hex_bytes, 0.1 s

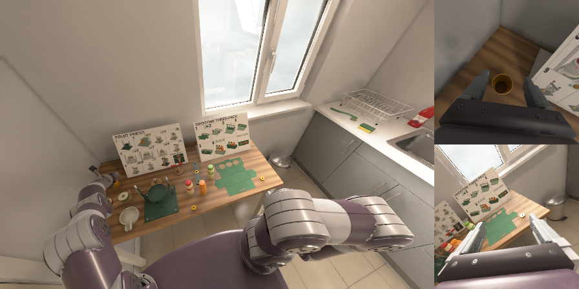R 290 656 308, -8 29 95, 96 29 -1, 94. L -658 777 485, -45 69 56, 77 -1 63, 74. Base. Camera 872, 0 71 71, 100 0 0

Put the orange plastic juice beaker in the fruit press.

800800800800800800000800800800800800800367800800800
